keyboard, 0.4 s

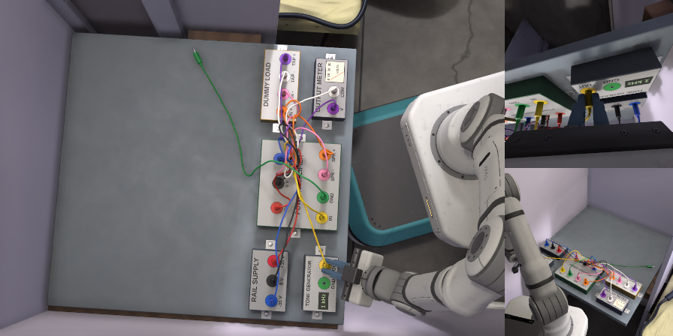R 162 1367 -87, -63 76 18, -28 0 -96, 11. Base. Camera 1427, -1 100 10, 100 1 0

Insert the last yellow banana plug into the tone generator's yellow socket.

> d1 r1 z15
